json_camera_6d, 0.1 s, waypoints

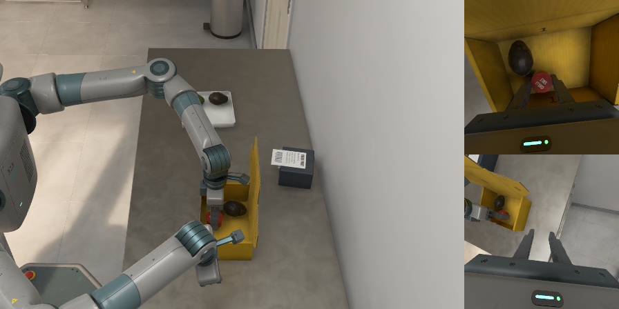R -41 286 1333, 13 41 90, 16 89 -43, 40. L -55 201 1659, -4 72 69, 1 69 -72, 53. Base. Camera 1316, 4 -72 -69
{"right": {"position": [-0.041, 0.286, 1.333], "rotation": [0.977, -0.205, -0.052, 0.164, 0.890, -0.425], "gripper": 0.040}, "left": {"position": [-0.055, 0.201, 1.659], "rotation": [0.999, 0.025, 0.033, 0.007, 0.690, -0.723], "gripper": 0.053}, "base": [0.000, 0.000, 0.000]}

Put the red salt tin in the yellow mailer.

{"right": {"position": [-0.042, 0.285, 1.334], "rotation": [0.977, -0.207, -0.050, 0.166, 0.887, -0.431], "gripper": 0.040}, "left": {"position": [-0.055, 0.198, 1.657], "rotation": [0.999, 0.032, 0.024, -0.005, 0.690, -0.724], "gripper": 0.062}, "base": [0.000, 0.000, 0.000]}
